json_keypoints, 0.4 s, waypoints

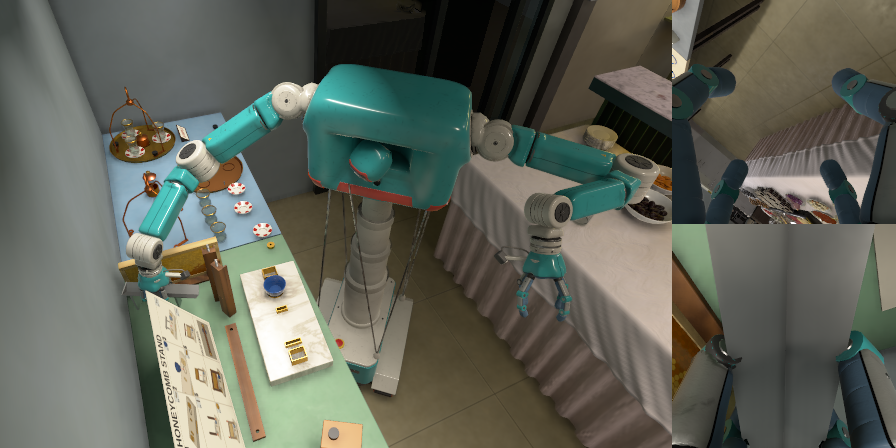R 476 -540 84, 3 -7 -100, 89 -44 5, 0, tips 0 -5 119, 9 0 118, 0 8 118, -7 0 118. L 418 430 383, 53 22 -82, -64 -54 -55, 82, tips 0 48 123, 48 0 123, 0 -47 123, -48 0 123. Base. Camera 1057 110 1160, -68 -16 -71, -27 96 4
{"right": {"points": [472.5, -531.5, 203.6, 466.7, -535.5, 83.4, 484.6, -544.4, 84.5], "thumb": [0.0, -5.2, 118.9], "index": [9.0, 0.0, 117.5], "middle": [0.0, 7.8, 118.0], "ring": [-7.5, 0.0, 118.3]}, "left": {"points": [354.7, 403.8, 481.0, 385.8, 402.8, 354.5, 450.5, 457.3, 410.7], "thumb": [0.0, 47.6, 123.2], "index": [47.8, 0.0, 123.3], "middle": [0.0, -47.3, 123.0], "ring": [-47.5, 0.0, 123.0]}, "base": [0.0, 0.0, 0.000]}

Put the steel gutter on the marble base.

{"right": {"points": [472.5, -527.5, 363.9, 466.9, -532.0, 243.7, 484.8, -540.8, 244.8], "thumb": [0.0, 4.9, 112.8], "index": [-3.0, -2.0, 112.0], "middle": [0.0, -5.0, 111.3], "ring": [7.3, -2.0, 109.5]}, "left": {"points": [354.4, 403.9, 481.0, 385.5, 402.9, 354.5, 450.3, 457.5, 410.8], "thumb": [0.0, 47.8, 123.2], "index": [48.5, 0.0, 123.2], "middle": [0.0, -48.0, 123.0], "ring": [-47.8, 0.0, 123.0]}, "base": [0.0, 0.0, -0.001]}
